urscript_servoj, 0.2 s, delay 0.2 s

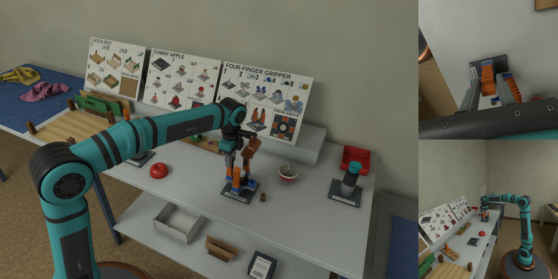R joints -48 6 96 0 78 68, 500 483 138, 0 0 -100, 34 94 0, 31. Base. Camera 563 -353 891, -13 78 -61, 99 15 -3
servoj([-0.8345, 0.0978, 1.6699, -0.0036, 1.3687, 1.1811])
rq_move(183)
set_base([0.000, 0.000, 0.0000])

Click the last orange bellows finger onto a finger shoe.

servoj([-0.8984, 0.0812, 1.6018, -0.0037, 1.4548, 1.2681])
rq_move(143)
